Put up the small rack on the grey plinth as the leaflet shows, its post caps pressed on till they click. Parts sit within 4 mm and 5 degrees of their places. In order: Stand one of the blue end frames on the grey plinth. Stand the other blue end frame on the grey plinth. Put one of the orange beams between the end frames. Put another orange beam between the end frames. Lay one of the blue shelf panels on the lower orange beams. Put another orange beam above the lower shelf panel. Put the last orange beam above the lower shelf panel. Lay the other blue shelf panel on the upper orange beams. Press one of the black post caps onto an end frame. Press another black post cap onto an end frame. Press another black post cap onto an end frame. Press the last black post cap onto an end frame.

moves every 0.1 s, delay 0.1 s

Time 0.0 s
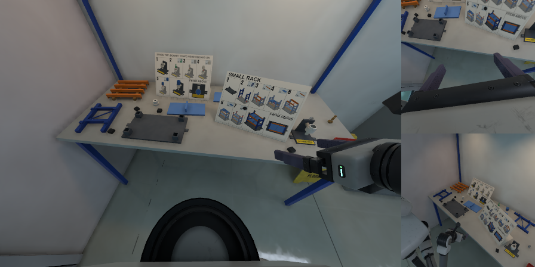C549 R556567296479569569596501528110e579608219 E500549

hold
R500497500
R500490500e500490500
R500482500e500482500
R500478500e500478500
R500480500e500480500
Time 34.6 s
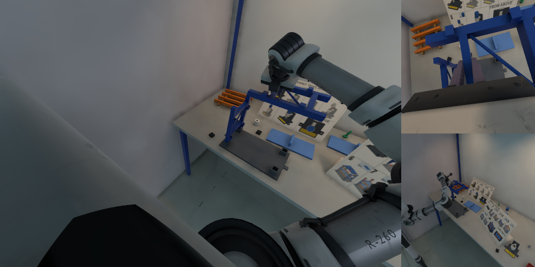C546 R577573381540577550578501437018e589548270 E534546

B484530503
B485528503
R500499499500500499500 B485526503
B486525502
B488522502
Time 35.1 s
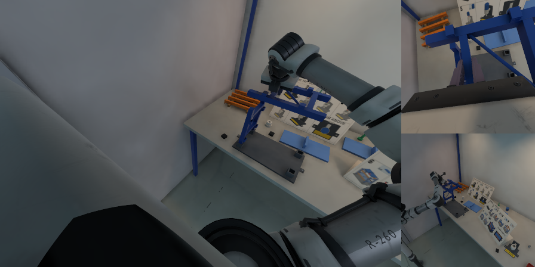C546 R577573381540576550578500437018e589548270 E534546

B490520502
B491517502
B492515502
B493513501
B494510501
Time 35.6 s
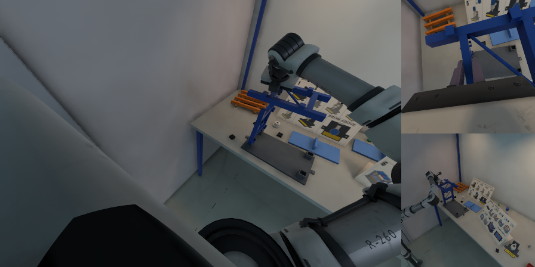C546 R577573381540576550578500437018e589548270 E534546

B495508501
B497505501
hold
hold
hold
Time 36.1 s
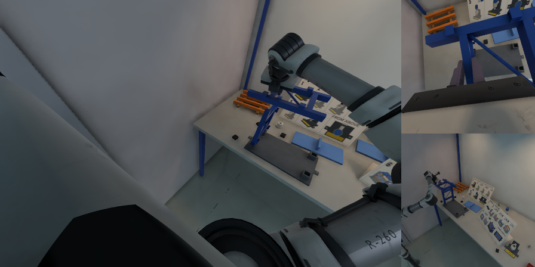C546 R577573381540576550578500437018e589548270 E534546

hold
hold
R514508492496499491500
R530519484493498481500e506507489
R543528477489498474500e509512485
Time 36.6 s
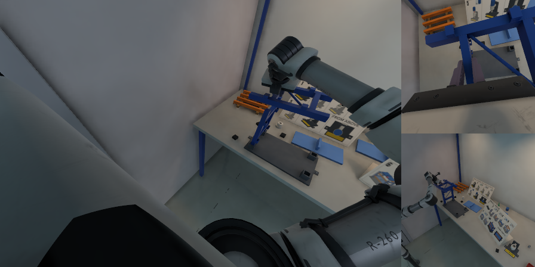C546 R581575379546575548578492438018e589548269 E534546

R547531474486499472500
R550533472484499470500e506507486
R550533471483500470500e506510490
R549535471480501471500
R548534471478502471500
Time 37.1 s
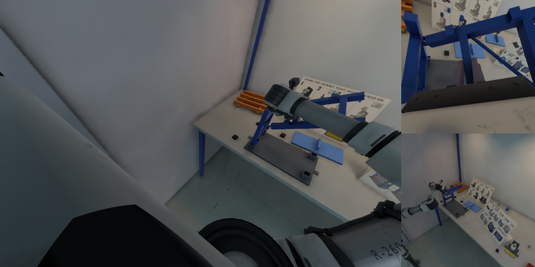C546 R608595365581549531558435451018e592553262 E534546

R546534470477504472500
R545534470476506473500
R545534471475508474500e495505525
R544533472475509476500e495511528
R536531476479508480500
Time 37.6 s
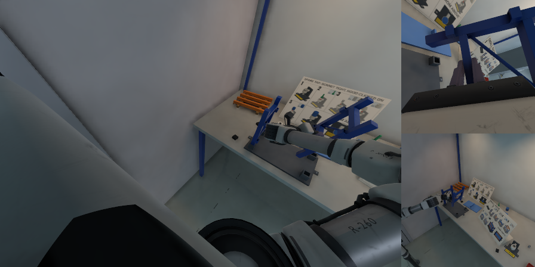C546 R632612350599513507514402484018e591555271 E534546

R526531482484507486500
R515529489491505492500
R507525495496503496500
R502515498498501498500
hold
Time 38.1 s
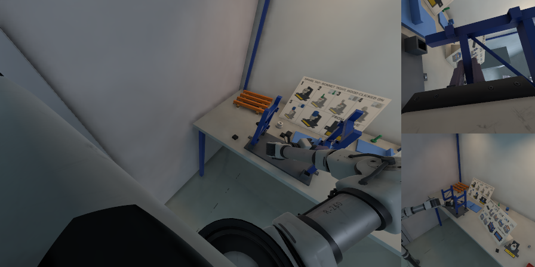C546 R640626345600499499499400500018e591566278 E534546

hold
hold
hold
hold
hold
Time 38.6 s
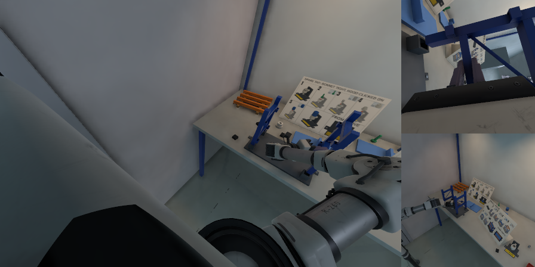C546 R640626345600499499499400500018e591566278 E534546

R500498500501500500500
hold
hold
hold
R498501499
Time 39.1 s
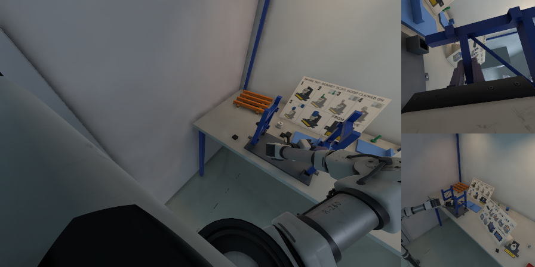C546 R640626345600499499499400499018e591566278 E534546

R497503498
R497505499
R499506500
R500506500
R500507499
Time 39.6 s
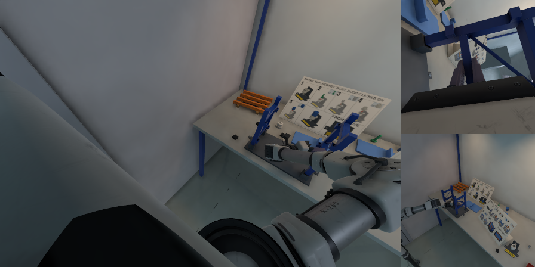C546 R639629345600499499499400499018e591568278 E534546

R500510499
R500514500
R500516500499500500500
R500514500
R499508500
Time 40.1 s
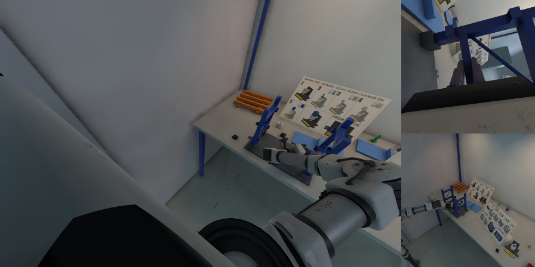C546 R640636344600499498499400500018e591572280 E534546

hold
hold
R500501500
hold
hold
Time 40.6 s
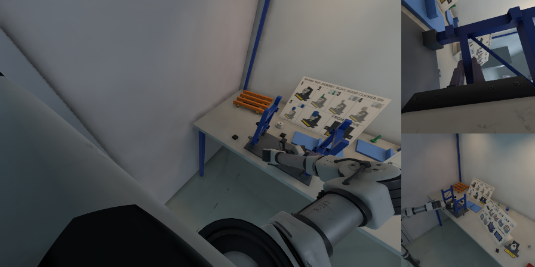C546 R640637345600499498499400500018e591574281 E534546

R500501500500500500520
hold
hold
hold
hold
